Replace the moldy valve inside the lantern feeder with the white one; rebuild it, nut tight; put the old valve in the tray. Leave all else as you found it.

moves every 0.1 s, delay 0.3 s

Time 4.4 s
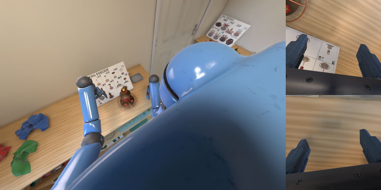C560 R520698362500600500432500427094e527654283 L419666329500600500432500427094e439632256

hold
L496497506502501500500
L489493517505501501500
L481489529509502502500
L474485540513504503500
L475485538512503503500
L481488529508502502500
L489493517504501502500
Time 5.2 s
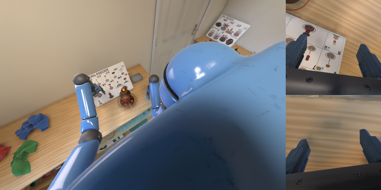C560 R520698362500600500432500427094e527654284 L412662339498599510430506429094e436629259

L496496506502500501500
hold
hold
hold
hold
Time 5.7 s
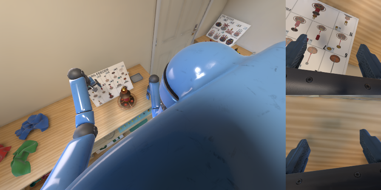C560 R520698362500600500432500427094e527654283 L405658350496598520428511432094e432622265

hold
B499498500
B498494500
B497490501
B496487501
L502500501 B494484502
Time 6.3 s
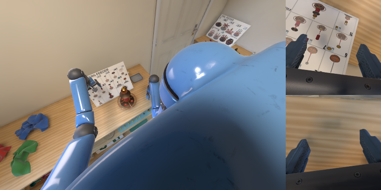C560 R520698362500600500432500427094e527654284 L405658350496598521428511432094e433622265

B493480502
B492476502
B491473502
B490471502
B489468503
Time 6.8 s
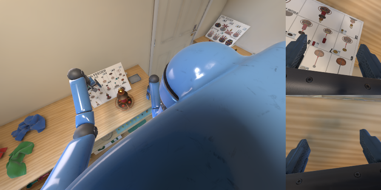C560 R520698362500600500432500427094e527654284 L405658350496598521428511432094e433623265

B488465503
B487462503
B487460503
B486459504
B485457504
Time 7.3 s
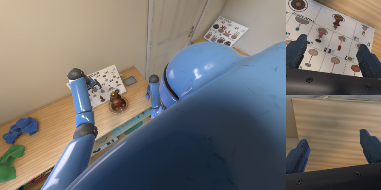C560 R520698362500600500432500427094e527654284 L405658350496598521428511432094e433623265

B485455504
B485454504
B484453504
B484452504
B484452504
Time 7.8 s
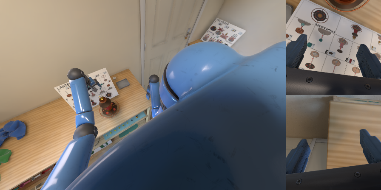C560 R520698362500600500432500427094e527654284 L405658350496598521428511432094e432623265

B484452504
B484452504
B484453504
B484454503
B484455503
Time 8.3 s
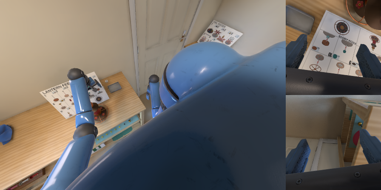C560 R520698362500600500432500427094e527654283 L405658350496598521428511432094e432623265

B485456504
B486457504
B486459504
B487461503
B488464503
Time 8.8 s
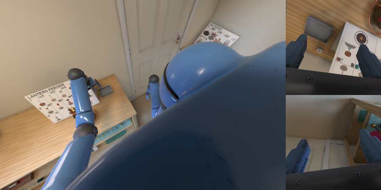C560 R520698362500600500432500427094e527654283 L405658350495598521428511432094e432623265

B489466503
B489469503
B490472502
B491475502
B492478502
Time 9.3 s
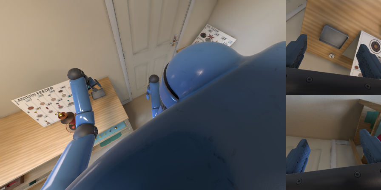C560 R520698362500600500432500427094e527654283 L405658350495598520428511432094e432623264

B494481502
B495484501
B496488501
B497492500
hold
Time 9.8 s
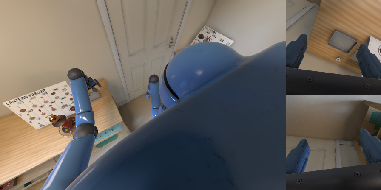C560 R520698362500600500432500427094e526654283 L405658350495598520428511432094e432623264

B500498503
B500495513
B501488527
B502482540
B503477552
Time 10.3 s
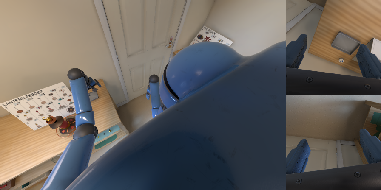C560 R520698362500600500432500427094e526654283 L405658350495598520428511432094e432623264

B503473561
B503470567
B503470570
B504470570
B504472567
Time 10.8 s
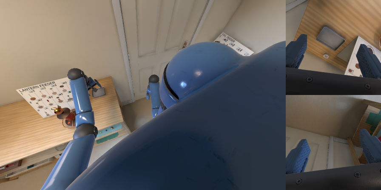C560 R520698362500600500432500427094e527654286 L405658350495598521428511432094e432623264

B503475560
B503479550
R500499499 B502483538
B501489525
B500496511
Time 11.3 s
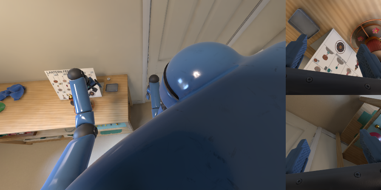C560 R520698362500600500432500427094e527654283 L405658350496598521428511432094e432623264

hold
hold
hold
hold
hold
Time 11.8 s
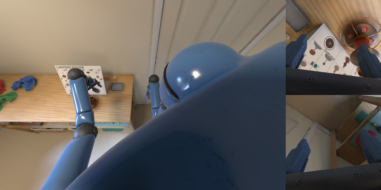C560 R520698362500600500432500427094e527654283 L405658350496598520428511432094e432623264

hold
R500503500e500503500 L500503500e500503500
R500508499e500509500 L500508499e500509500
R500514499e500516500 L500515499e500516500
R500520500e500520500 L500520500e500520500
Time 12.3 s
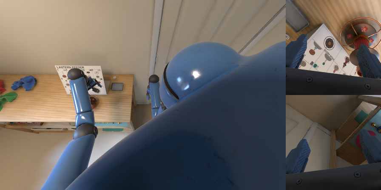C560 R520698362500600500432500427094e527654283 L405658350496598520428511432094e432623264

R500525500e500521499 L500525500e500522499
R500525500e500520499 L500525500e500522499
R500522500e500520500 L500521500e500520500
R500519500e500520500 L500518500e500520500
R500519500e500520500 L500519499e500520500
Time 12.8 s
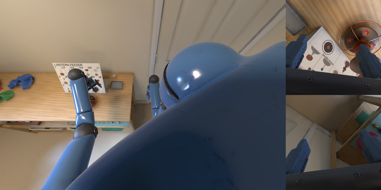C560 R520699362500600500432500427094e527654283 L405659350496598521428511432094e432623265

R500519500e500520500 L500519499e500520500
R500519500e500520500 L500519500e500520500
R500520500e500520500 L500520501e500520500
R500520500e500520500 L500520500e500520500
R500520499e500520500 L500520500e500520500
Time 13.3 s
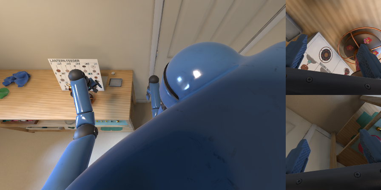C560 R520700362500600500432500427094e527655283 L405660350496598520428511432094e432624264

R500519499e500520500 L500519500e500520500
R500517500e500520501 L500517500e500520501
R500512500e500520502 L500512500e500518501
R500506500 L500506499
hold
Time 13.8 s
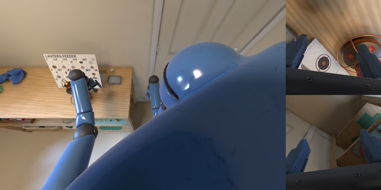C560 R520700362500600500432500427094e527654283 L405660350496598521428511432094e432623264

hold
hold
hold
hold
B503501501
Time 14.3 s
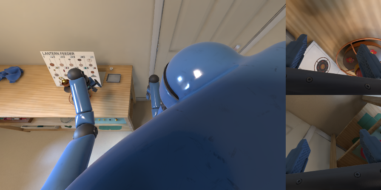C560 R520698362500600500432500427094e527654283 L405658350496598521428511432094e432623264

B510501502
B515501502
B515500502
B509500502
hold
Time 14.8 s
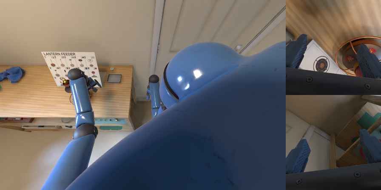C559 R520698362500600500432500427094e527654284 L405658350495598521428511432094e432623265

hold
L504496497
hold
hold
hold
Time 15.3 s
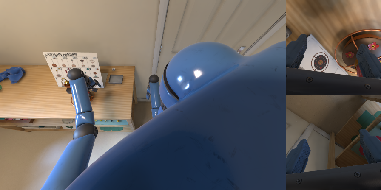C560 R520698362500600500432500427094e527654284 L405658350496598520428511432094e432623265

hold
hold
hold
R490494499500501501500 L493501494505501502500
R476488500501504502460 L485504490510502504500
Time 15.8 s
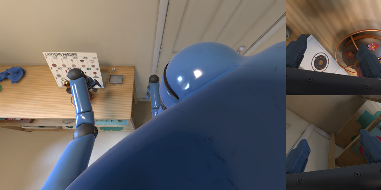C560 R520698361500600500432500427094e527654283 L405658350496598520428511432094e433623264

R463483503502509504460 L478506487516504507500
R454480506502514505460 L474504484521505511500
R451479509501518507500 L472503479522505514500
R451480511501520508461 L472501476522505516500
R451480512501521509500 L474500476521504518500
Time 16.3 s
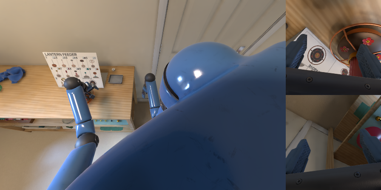C560 R508693363496600502425498434093e526654285 L398660345489592539424517438094e432631255

R451479513501522509500 L477499478520503520500
R451478513500522508500 L482496483520502522500
R451478512498521508500 L488495490518501522500
R452478512498520507500 L493497499514500517500
R453477512498519506500 L495500506509500512500
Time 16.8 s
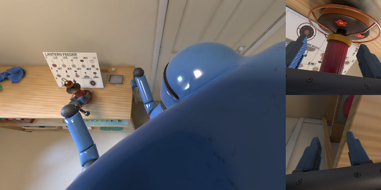C560 R480681369484598508406487468048e521652295 L384660333467561572414512451094e439648227

R453476511497518506500 L497501506505500507500
R453475510497517505500
R454474508496516504500
R454474507496515503500
R454473506496515503500
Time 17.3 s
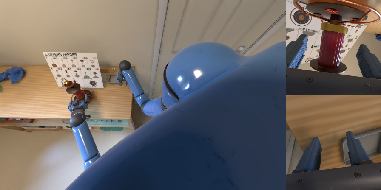C560 R454668375476596511403476504048e509647307 L381659333456537582412499452094e445652216

R455472506496515502500
R455472505496515501500
R455472504496515501500
R456471502495516501500
R457471500495516501500
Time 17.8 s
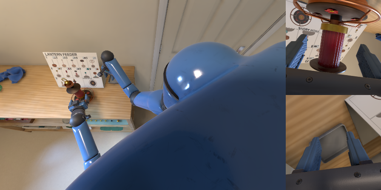C560 R428653379476596511410473534048e492636319 L381659333455537582412500452094e445652216

R457470498495516500500
R458470496495517499500
R459469493495518499500
R461469489495519498500
R464470484495521498500
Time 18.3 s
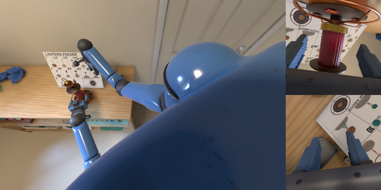C560 R403637379479597508425478563048e473617327 L381659333455537582412500452094e445652216

R466470480495524497500
R471471474494526497500
R475472467494528496500
R481477462495530495500
R485481459496530495500
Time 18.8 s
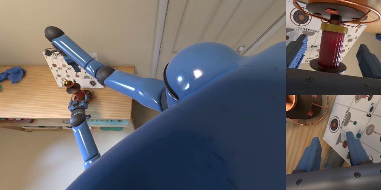C560 R383621371487599506456489589048e456591327 L381659333456537582412500452094e445652216

R491491461497527496500
R496499465497523496500
R499507477498515497500
R500511488499508499500
R501509495
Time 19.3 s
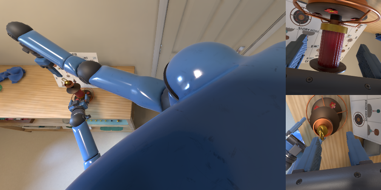C560 R375612352497600502504498600048e446575318 L381659333456537582412500452094e445652216

hold
R500500500
hold
hold
R500508500499501499500 L495504509
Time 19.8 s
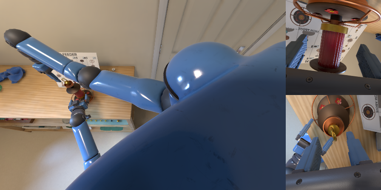C560 R374615345499600500519500598048e445579314 L381659333456537582412500452094e445652216

R499518501 L489509520500499499500
R498524501 L485512526
R499526501 L485513527
R500521500 L488510522
R500513500 L492506515
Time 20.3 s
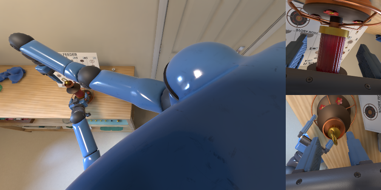C560 R374619345500600500520500598048e445579315 L378661338455537581412500452094e443651221

R501506499 L497503507
R501501499
hold
R500499500500500500467 L500500500500500500460
hold
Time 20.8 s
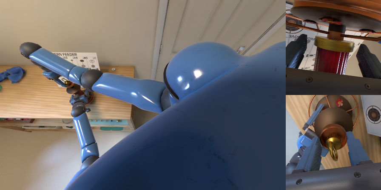C560 R374629345500600499520500598048e446583314 L373666348455537581413501451094e438647230

hold
hold
hold
hold
hold
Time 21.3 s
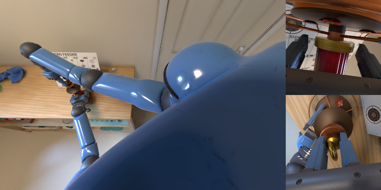C560 R374629345500600500520500598026e446583314 L373666348455537581413501452083e438647230

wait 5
R500499499
hold
hold
R500499499500477500500
R500499499500453500500
R500499499500446500500
R500499499500446500500
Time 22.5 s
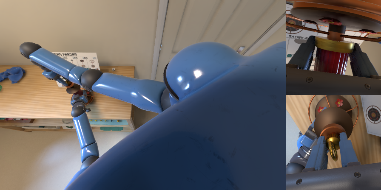C560 R374629345500600500515500599026e446583314 L373666348455537581413500451065e437647230

R500499499500445500500
R500499498499445500500
R500499498499445500500
R500499498499445500500
R500499498499446500500 L500499499
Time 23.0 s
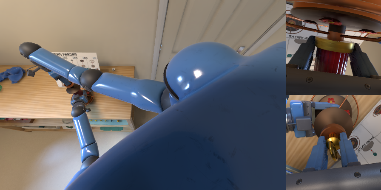C560 R374629345501600500423501564026e446583314 L373666348455537581413500451065e438647230

R500499498499446500500
R500499499499445500500
R500499499500445500500
R500499499500445501500
R500499498499445501500
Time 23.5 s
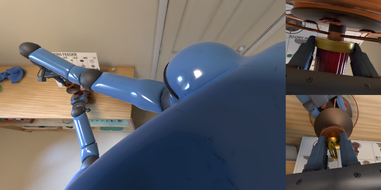C560 R374629345501600500406501465026e446582314 L373666348455538581413500452065e437647230

R501499498499446500500
R501499499499446500500
R501499499499445500500
R501499499499445500500
R501499499499446500500
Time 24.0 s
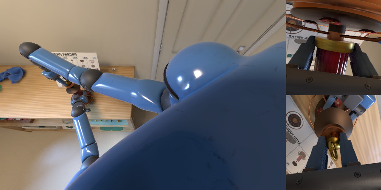C560 R374629345501600500483500402026e446583314 L373666348455538581413501452065e438647229

R500499499499445500500
R500499499499445500500
R501499499500445500500
R501499499500446500500
R500499499500446500500
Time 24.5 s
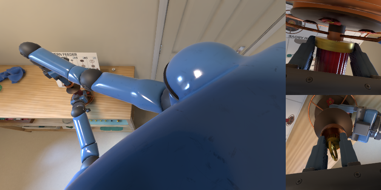C560 R374628345501600500577499436026e446582314 L373666348455538581413500451065e437647230

R500499499499445500500
R500499499499445500500
R500499499500445501500
R500499499500449501516
R500499499499469500500
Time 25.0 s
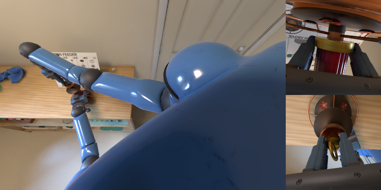C560 R374628345501600500594499534026e446582314 L373666348455538581413500451065e437647230

R500499499499489500500
hold
hold
hold
hold
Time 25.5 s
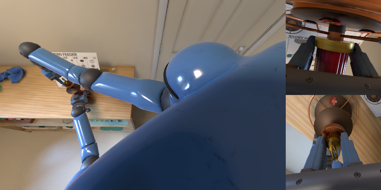C560 R374628345501600500558500581037e446582314 L373666348455538581413500451065e437647230

hold
hold
hold
R501500500
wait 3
R501499499501523500500
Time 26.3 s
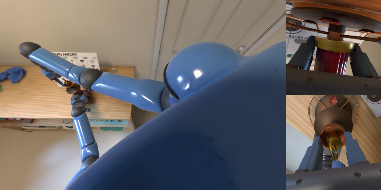C560 R374628345501600499559500581042e446582314 L373666348455538581413501452065e438647230

R501499499501547500500
R500499500500554500500
R500499500500554500500
R501499500500555500500
R501500499500555500500
R500500500500554500500
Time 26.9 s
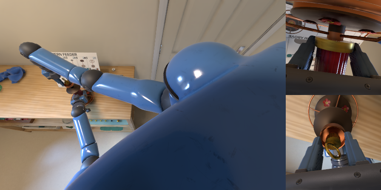C560 R374628345501600500593500538042e446583314 L373666348455538581413501451065e438647230

R500499500500554499500
R501499500500555499500
R501499499501555500500
R500500499501554500500
R500500499500554500500
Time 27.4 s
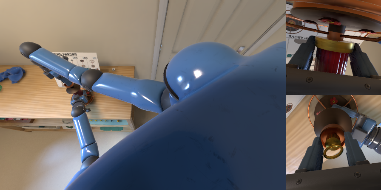C560 R374628345501600499579499439042e446583314 L373666348455538581413500451065e438647230

R500499500500555500500
R501499500500555500500
R501499500500555500500
R501500500500554500500
R500499500500554500500
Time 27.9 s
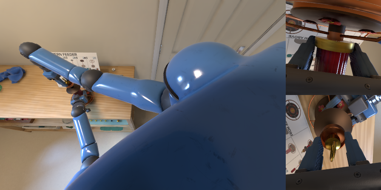C560 R374628345501600500487500401042e446583314 L373666348455538581413501451065e438647230

R500499499500555500500
R500499499500555500500
R501500499500554500500
R501500500500554500500
R500500500500555499500
